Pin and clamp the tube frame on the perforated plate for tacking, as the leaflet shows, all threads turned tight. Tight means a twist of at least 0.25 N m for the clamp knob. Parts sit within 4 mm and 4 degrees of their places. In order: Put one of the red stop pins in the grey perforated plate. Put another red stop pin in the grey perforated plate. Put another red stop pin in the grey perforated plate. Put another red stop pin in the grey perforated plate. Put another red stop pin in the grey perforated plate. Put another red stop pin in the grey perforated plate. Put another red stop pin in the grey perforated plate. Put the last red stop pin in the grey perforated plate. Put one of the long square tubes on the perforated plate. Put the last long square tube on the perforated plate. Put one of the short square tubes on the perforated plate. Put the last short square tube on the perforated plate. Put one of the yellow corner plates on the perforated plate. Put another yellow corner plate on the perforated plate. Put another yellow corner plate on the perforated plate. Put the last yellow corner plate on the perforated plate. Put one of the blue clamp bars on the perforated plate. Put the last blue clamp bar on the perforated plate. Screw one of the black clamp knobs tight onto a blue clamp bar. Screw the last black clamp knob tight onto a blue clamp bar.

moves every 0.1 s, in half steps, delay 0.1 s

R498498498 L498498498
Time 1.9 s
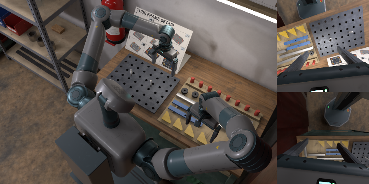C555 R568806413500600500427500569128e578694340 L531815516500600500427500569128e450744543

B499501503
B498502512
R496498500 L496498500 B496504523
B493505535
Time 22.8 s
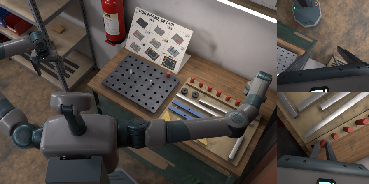C555 R653853477500600500470500596023e602780407 L375815509500600500400500498128e301748465

R444396520500488500500
R406418536500484500500
R378442547500480500500
R355468555500478500500
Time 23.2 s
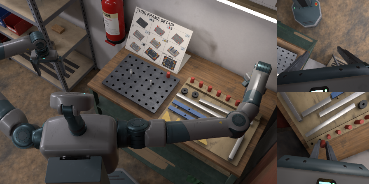C555 R642837481500600500464500593023e602777405 L375815508500600500400500498128e301748465

R347484560502476502500
R345494562502474502500
R345498562500474502500
R343498562500472502500e494522558
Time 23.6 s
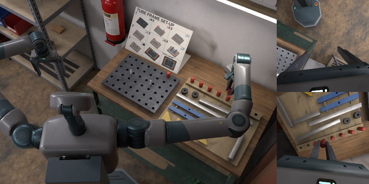C555 R617835491501600500451500587023e602779408 L374815509500600500400500498128e301748465

R343498562500472502500e491524569
R343498562500472502500e488524575
R343498562500474502500
R343498562500474502500
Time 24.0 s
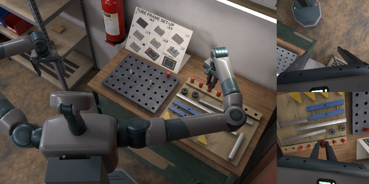C555 R591835502501600500438501578023e600783420 L375815508500600500400500498128e301748465

R345498562500474502500
R345502560500474502500
R349508558500476502500
R360530553500478502500
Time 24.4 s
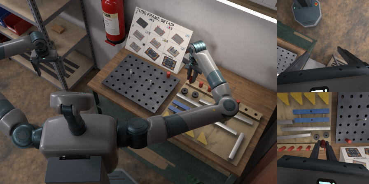C555 R565835513500600500426500568023e594788438 L375815509500600500400500498128e301748465

R378554547502480500500
R414576533502484500500
R450584517502488500500
R477570506e491522509
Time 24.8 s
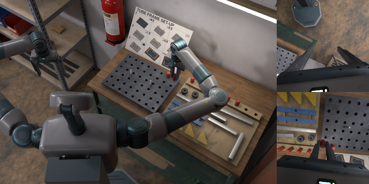C555 R546845521501600500419501559023e588795449 L374815509500600500400500498128e301748465

R492548499
hold
hold
R498500498
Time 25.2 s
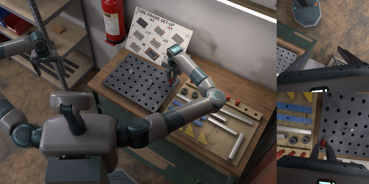C555 R545853521500600500418500558023e588796448 L375815508500600500400500498128e301748465

R498498498
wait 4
R500496498
hold
hold
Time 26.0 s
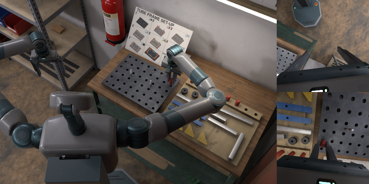C555 R545854521500600500418500558023e588796448 L374815509500600500400500498128e301748465

hold
R498498496
R500502496
R500506496
R500510498
R498510498
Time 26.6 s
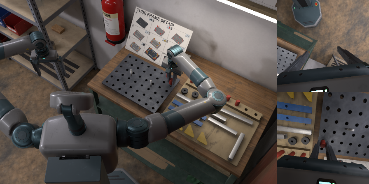C555 R545855521500600500418500558023e588797448 L374815509500600500400500498128e301748465

R498512498
R498510498
R498512498
R498512498
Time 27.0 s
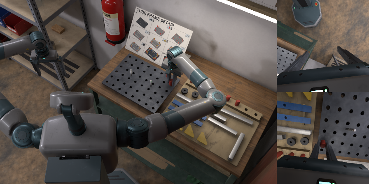C555 R545857521500600500418500558023e588797448 L374815509500600500400500498128e301748465

R498512498
R498510498
R498508498
hold
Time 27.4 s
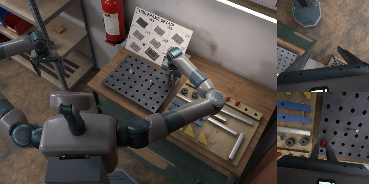C555 R545860521500600500418500558023e588798448 L374815509500600500400500498128e301748465

hold
hold
R500498498500500500512
hold
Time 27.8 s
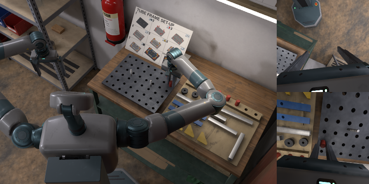C555 R545860521500600500418500558024e588798448 L374815509500600500400500498128e301748465

hold
hold
R498492498
R498478498
R498458498
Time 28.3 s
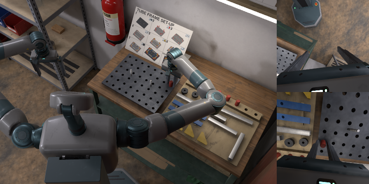C555 R545860521500600500418500558035e588798448 L374815509500600500400500498128e301748465

R503436494
R512422485500504500509
R536424466500508500500
R562438442500514500500
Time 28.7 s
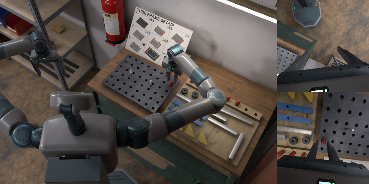C555 R546850520500600500419500558044e590794446 L374815509500600500400500498128e301748465

R591458417500518500500
R609476403500520500500
R618488394498522500500
R618494392498524500500
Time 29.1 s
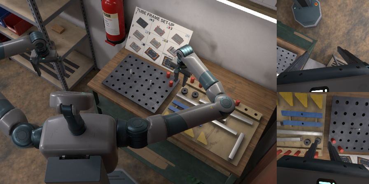C555 R562843507500600501425500566044e598787427 L374815508500600500400500498128e301748465

R618496392498526500500
R618498392500528500500
R618496394500528500500
R618496392500528500500
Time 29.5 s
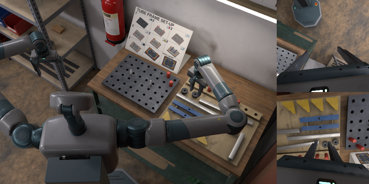C555 R582843489500600500436500577044e603776403 L375815509500600500400500498128e301748465

R618496392500528500500e496448389
R620496392500528500500
R618498394500528500500
R620498392500528498500
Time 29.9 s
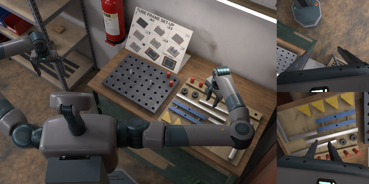C555 R603843471499600500450499587044e601767383 L374815508500600500400500498128e301748465

R618498392498528498500
R620496392498528498500
R618496392500528500500e484480444
R620498392500526500500e485488452
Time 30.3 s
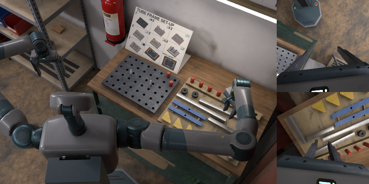C555 R623843453500600500465500594044e598761371 L374815508500600500400500498128e301748465

R618498392500526498500e488494461
R616502394500524498500e491498471
R609508401500520498500
R593520415498518498500
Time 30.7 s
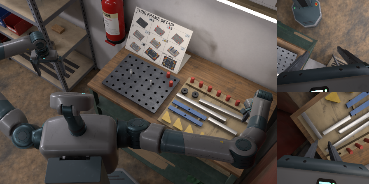C555 R643843435499600501479499598044e596761365 L375815508500600500400500498128e301748465

R567530439498512498500
R538534464498508498500
R516524484
R505510492500502498500
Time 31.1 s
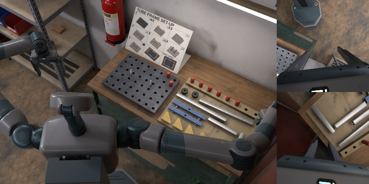C555 R655848425499600500486500599044e597762366 L375815509500600500400500498128e301748465

hold
hold
hold
R495484506
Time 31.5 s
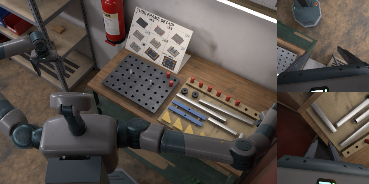C555 R655849425500600500487500599044e597762366 L374815508500600500400500498128e301748465

R494472517500496500500
R487462547500492500500
R478464576500488500500
R470474609500484500500e519520564
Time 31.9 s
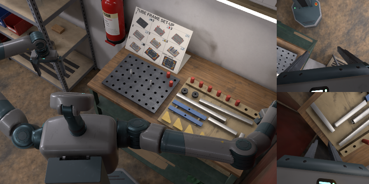C555 R654845429500600500484500599044e597762369 L375815508500600500400500498128e301748465

R464484631500480500500e523532583
R463492643500476500500e524542597
R462496645500476500500e521544607
R460498647500474500500e516554612
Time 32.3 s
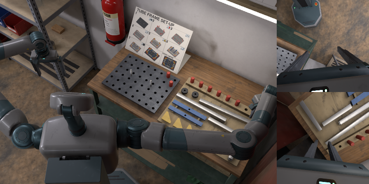C555 R649843451499600500472500596044e601768384 L375815509500600500400500498128e301748465

R461502643500476498500
R464510635502478498500
R467518617502482498500
R477528584500488500500
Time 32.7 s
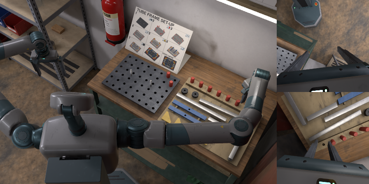C555 R643844476500600500460500591044e603777402 L375815509500600500400500498128e301748465

R485532551500492500500
R491524523
R495512508
hold
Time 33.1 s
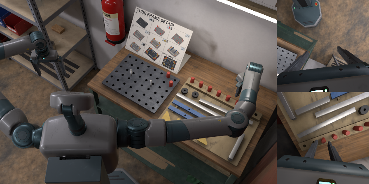C555 R640849485500600500455500589044e602780409 L375815509500600500400500498128e301748465

hold
hold
R498514498
R498532498
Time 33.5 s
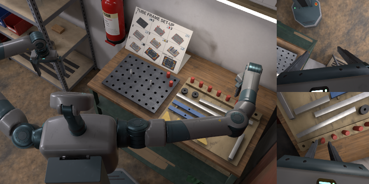C555 R640849485500600500455500589044e602780409 L374815508500600500400500498128e301748465

R498548498
R498554496
R498542498
R498526498
